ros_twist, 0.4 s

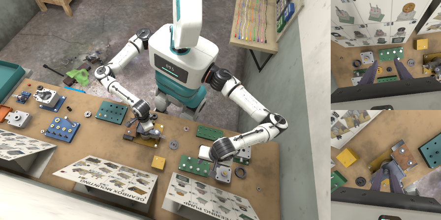R 410 27 111, 0 -1 -100, -42 -91 1, 23. L 400 400 212, 0 0 -100, 35 -94 0, 60. Base. Camera 674 333 1090, -39 -26 -88, -58 81 2

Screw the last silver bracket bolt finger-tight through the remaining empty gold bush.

right_twist: {linear: {x: 0.004, y: -0.020, z: 0.075}, angular: {x: 0.00, y: 0.00, z: 0.10}}
right_gripper: {position: 0.023}
left_twist: {linear: {x: 0.000, y: 0.000, z: 0.000}, angular: {x: 0.00, y: 0.00, z: 0.00}}
left_gripper: {position: 0.060}
cmd_vel: {linear: {x: 0.000, y: 0.000}, angular: {z: 0.000}}
